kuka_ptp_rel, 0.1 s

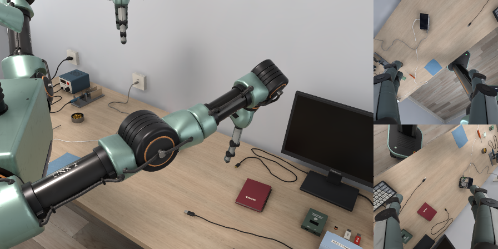R joints 96 -22 11 32 -113 -70, 580 91 389, -31 37 -88, -15 89 43, 126, tips 0 -75 146, 12 74 147, -12 74 147. L joints 17 137 94 -42 104 -87, 336 464 566, 0 0 -100, 0 -100 0, 126, tips 0 75 145, 12 -74 147, -12 -74 147. Torso joints 663. Camera 318 -655 915, 19 82 -54, 98 -19 5

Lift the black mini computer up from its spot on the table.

R: PTP_REL {A1 -2.89, A2 0.12, A3 2.47, A4 5.13, A5 -0.65, A6 -0.26}
L: PTP_REL {A1 -0.21, A2 0.51, A3 -0.54, A4 0.40, A5 0.17, A6 -0.41}
SET_torso({t1 -3.0})
